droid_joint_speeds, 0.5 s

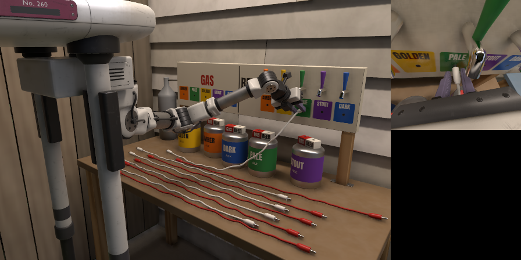R joints -20 75 63 89 147 75 -69, 946 -231 287, 80 -21 -56, 2 -93 37, 23. Torso joints 643. Base. Camera -216 -724 539, 71 65 -27, 67 -74 -1

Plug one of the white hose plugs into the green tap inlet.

[-0.01, -0.01, 0.01, 0.04, 0.05, 0.00, -0.03, 1.00, 0.000, 0.000, 0.000, 0.000]
